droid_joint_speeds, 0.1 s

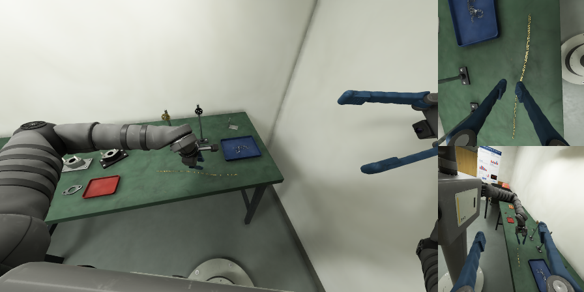R joints 30 45 21 124 -82 111 -83, 329 -227 1261, -1 98 -22, 90 11 43, 124. L joints 82 43 -97 120 -146 88 -36, 509 134 887, 34 -8 -94, -94 3 -34, 22. Camera 101 7 1429, 70 6 -71, 9 -100 0

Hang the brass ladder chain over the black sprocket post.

[0.00, 0.00, 0.00, 0.00, 0.00, 0.00, 0.01, 0.00, 0.03, 0.09, -0.05, 0.11, -0.04, 0.03, -0.04, 0.83]
